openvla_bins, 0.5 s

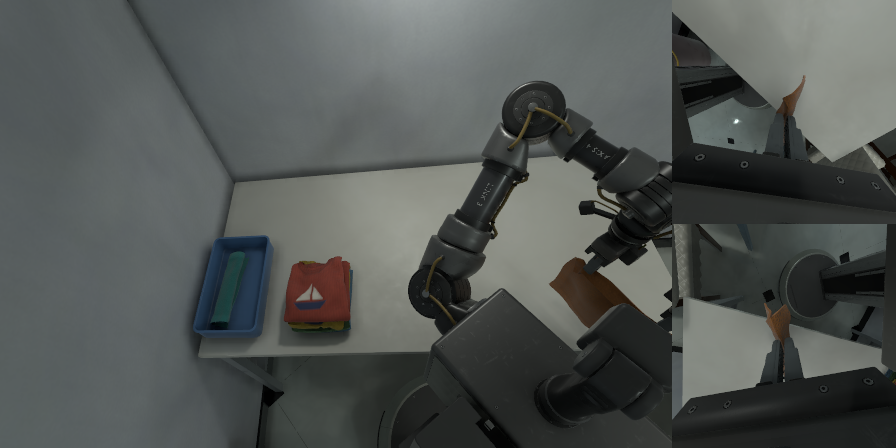R 651 207 734, 1 62 79, -87 39 -30, 4. L 573 96 821, 1 61 79, 87 -39 29, 4. Base. Camera 1074, -14 -55 -83

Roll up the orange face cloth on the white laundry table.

124 136 114 125 117 117 3 115 140 114 126 118 117 3 128 128 128
